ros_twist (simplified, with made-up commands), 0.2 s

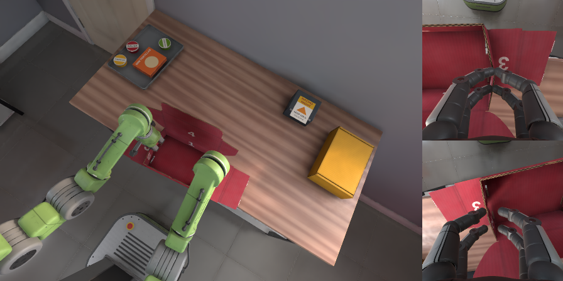R 566 -133 112, 11 5 -99, 7 100 6, 19, tips 18 -18 147, 18 17 147, -18 18 147, -18 -17 147. L 556 118 77, 4 1 -100, -7 100 0, 0, tips 18 9 146, 18 -4 145, -18 -7 145, -18 7 145. Base. Camera 422 -170 947, 29 11 -95, 53 -84 7

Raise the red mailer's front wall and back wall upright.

right_twist: {linear: {x: 0.020, y: -0.032, z: -0.069}, angular: {x: -0.19, y: -0.25, z: 0.58}}
right_gripper: {position: 0.020}
right_thumb: {thumb_x: 0.000, thumb_y: 0.000, thumb_z: 0.000}
right_index: {index_x: 0.000, index_y: 0.000, index_z: 0.000}
right_middle: {middle_x: 0.000, middle_y: 0.000, middle_z: 0.000}
right_ring: {ring_x: 0.000, ring_y: 0.000, ring_z: 0.000}
left_twist: {linear: {x: 0.000, y: 0.000, z: 0.000}, angular: {x: 0.00, y: 0.00, z: 0.00}}
left_gripper: {position: 0.000}
left_thumb: {thumb_x: 0.000, thumb_y: 0.000, thumb_z: 0.000}
left_index: {index_x: 0.000, index_y: -0.005, index_z: -0.005}
left_middle: {middle_x: 0.000, middle_y: 0.000, middle_z: 0.000}
left_ring: {ring_x: 0.000, ring_y: 0.000, ring_z: 0.000}
cmd_vel: {linear: {x: 0.000, y: 0.000}, angular: {z: 0.00}}
